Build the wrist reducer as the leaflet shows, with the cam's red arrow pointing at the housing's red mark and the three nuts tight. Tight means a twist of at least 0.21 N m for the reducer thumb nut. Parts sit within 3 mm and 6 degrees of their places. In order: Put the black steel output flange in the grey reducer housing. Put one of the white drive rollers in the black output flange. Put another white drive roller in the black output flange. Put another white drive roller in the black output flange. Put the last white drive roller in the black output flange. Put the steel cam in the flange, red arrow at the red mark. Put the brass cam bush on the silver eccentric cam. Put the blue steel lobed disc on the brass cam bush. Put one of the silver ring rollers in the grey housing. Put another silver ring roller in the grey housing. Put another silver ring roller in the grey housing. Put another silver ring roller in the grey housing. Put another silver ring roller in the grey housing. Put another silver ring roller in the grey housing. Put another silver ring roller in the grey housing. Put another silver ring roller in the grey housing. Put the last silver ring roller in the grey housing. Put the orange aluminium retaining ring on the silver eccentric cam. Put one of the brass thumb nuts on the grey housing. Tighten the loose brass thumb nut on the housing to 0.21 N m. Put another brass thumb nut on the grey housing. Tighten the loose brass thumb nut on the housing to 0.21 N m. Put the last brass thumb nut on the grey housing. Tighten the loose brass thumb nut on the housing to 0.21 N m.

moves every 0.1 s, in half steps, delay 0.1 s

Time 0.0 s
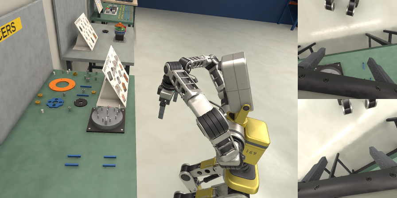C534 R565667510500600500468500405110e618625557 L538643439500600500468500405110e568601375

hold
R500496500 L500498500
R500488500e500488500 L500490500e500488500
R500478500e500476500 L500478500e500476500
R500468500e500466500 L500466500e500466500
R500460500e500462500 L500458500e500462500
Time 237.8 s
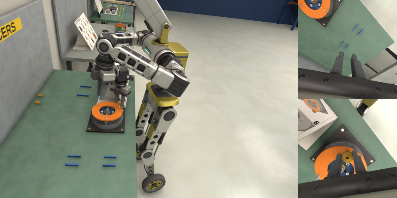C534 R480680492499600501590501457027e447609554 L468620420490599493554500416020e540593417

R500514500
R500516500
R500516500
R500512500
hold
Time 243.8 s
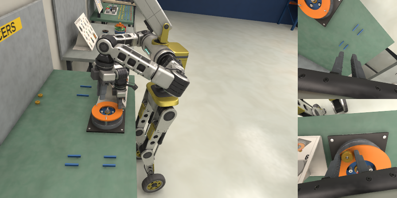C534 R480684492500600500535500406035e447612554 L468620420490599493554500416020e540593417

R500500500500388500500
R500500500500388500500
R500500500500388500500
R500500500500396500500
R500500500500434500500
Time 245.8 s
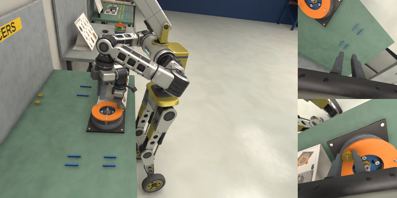C534 R480684492500600500483500402027e447611554 L468620420490599493554500416020e540593417

R502500498500612500500
R500500498500612500500
R500500498500612500500
R501500496500612500500
R501500496500614500500
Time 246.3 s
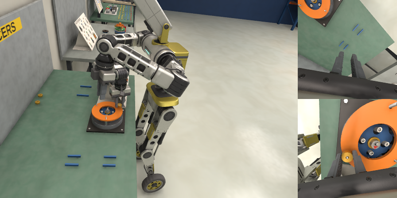C534 R480684492500600500406500465027e447611554 L468620420490599493554500416020e540593417

R501498496498614500500
R501498496498612500500
R501498496500612500500
R499498496500614500500
R499498496498614500500
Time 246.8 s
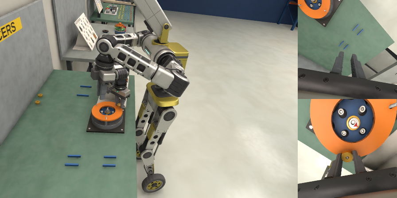C534 R480684492500600501423500563027e447612554 L468620420490599493554500416020e540593417

R498498498500612502500
R498498498500612502500
R498498498500612500500
R498498498500612500500
R498498498500614500500
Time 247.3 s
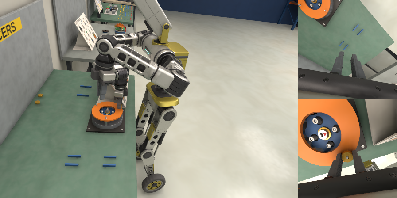C534 R480684492500600500515500599027e447612554 L468620420490599493554500416020e540593417

R498498498500606502500
R498498500500566502500
R498498500500524500500
hold
hold
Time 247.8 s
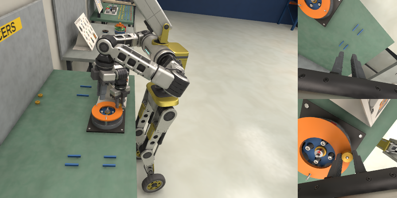C534 R480684492500600500570500572027e447612554 L468620420490599494554500416020e540593417

R498498500500492500510
R498498500500478500508
R500498500500442500500
R502500500500408500500
R502500500500392500500
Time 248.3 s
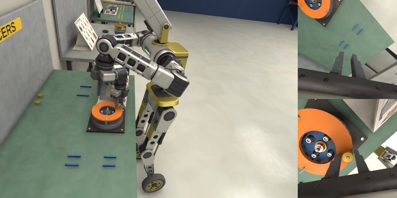C534 R480684492500600500545500589035e447612554 L468620420490599493554500416020e540593417

R500502500500388500500
R500502500500386500500
R500500500500388500500
R500500500500388500500
R500500500500388500500
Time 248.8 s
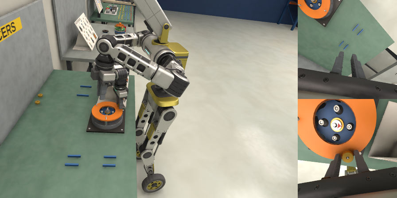C534 R480684492500600500446500584035e447612554 L468620420490599493554500416020e540593417

R500500500500388500500
R500500500500388500500
R500500500498386500500
R500500500498386500500
R500500500500388500500
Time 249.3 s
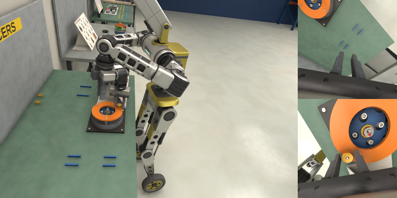C534 R480684492500600500400500495035e447612554 L468620420490599494554500416020e540593417

R500500500500388500500
R500500500500388500500
R500500500500388500500
R500500500500388500500
R500500500500388500500
